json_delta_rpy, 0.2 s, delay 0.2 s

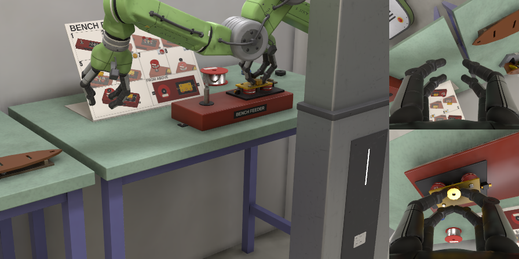R 325 -96 98, 17 -4 -98, 27 96 0, 19, tips 17 -17 146, 18 17 145, -18 4 141, -18 -6 141. L 243 480 157, 41 4 -91, 42 88 22, 30, tips 18 23 146, 18 -23 146, -18 -23 147, -18 23 147. Base. Camera -1003 1163 569, 75 -58 -33, -61 -79 0

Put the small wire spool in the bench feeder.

{"right": {"position": {"x": -0.7, "y": -1.6, "z": 0.0}, "rotation": {"roll": 0.0, "pitch": 0.0, "yaw": -6.0}, "grip": 0.03}}
